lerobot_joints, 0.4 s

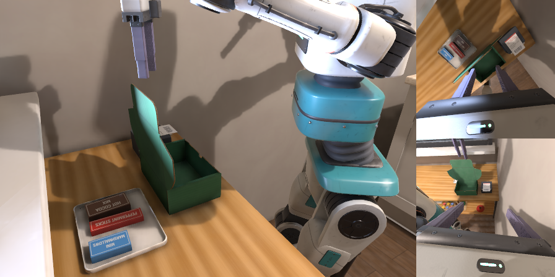R joints 72 147 -43 124 -19 78 144, 229 -365 462, 55 48 -68, 53 -83 -15, 128. L joints 111 20 -93 70 108 -101 55, 527 108 343, -1 -1 -100, 6 -100 1, 60. Torso joints 388. Base. Camera 268 812 524, 13 -88 -46, -99 -15 0
{"right_j1.pos": 71.8, "right_j2.pos": 146.8, "right_j3.pos": -42.7, "right_j4.pos": 123.6, "right_j5.pos": -19.5, "right_j6.pos": 78.5, "right_j7.pos": 143.5, "right_grip.pos": 100, "left_j1.pos": 111.2, "left_j2.pos": 19.7, "left_j3.pos": -93.1, "left_j4.pos": 69.6, "left_j5.pos": 108.0, "left_j6.pos": -100.5, "left_j7.pos": 54.5, "left_grip.pos": 47, "t1.pos": 388.3, "forward.pos": 0.0, "left.pos": 0.0, "turn_left.pos": 0.0}

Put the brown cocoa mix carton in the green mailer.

{"right_j1.pos": 71.7, "right_j2.pos": 146.8, "right_j3.pos": -42.5, "right_j4.pos": 123.5, "right_j5.pos": -19.4, "right_j6.pos": 78.6, "right_j7.pos": 143.6, "right_grip.pos": 100, "left_j1.pos": 108.6, "left_j2.pos": 23.2, "left_j3.pos": -97.1, "left_j4.pos": 60.0, "left_j5.pos": 104.9, "left_j6.pos": -98.7, "left_j7.pos": 51.7, "left_grip.pos": 47, "t1.pos": 387.5, "forward.pos": -0.3, "left.pos": 0.0, "turn_left.pos": 0.0}
